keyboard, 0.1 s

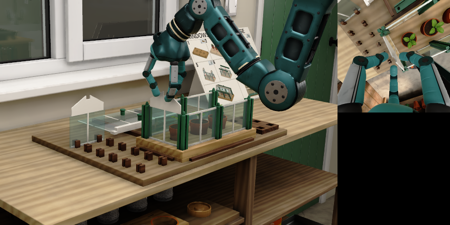R 1 298 1337, -8 99 15, 97 11 -22, 29, tips 0 -23 153, 20 11 152, -20 11 152. Base. Camera 1380, 1 25 97, 100 -3 0

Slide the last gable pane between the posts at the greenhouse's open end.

> a7 r11 s6 q3 x1
